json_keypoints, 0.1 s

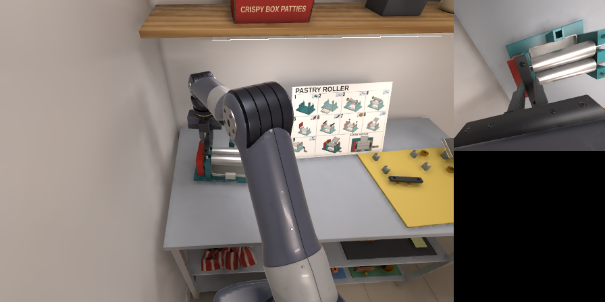R 612 194 163, 0 0 -100, -10 -99 0, 19. Base. Head -3 46. Camera 22 150 718, 69 -3 -72, -5 -100 0
{"arm": {"points": [612.0, 194.0, 283.1, 614.3, 213.5, 163.1, 610.3, 174.8, 163.0]}, "base": [0.0, 0.0, 0.000], "head": [-0.047, 0.803]}

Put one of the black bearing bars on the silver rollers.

{"arm": {"points": [611.2, 193.3, 282.0, 612.4, 203.4, 162.0, 610.4, 183.1, 162.0]}, "base": [0.0, 0.2, 0.000]}
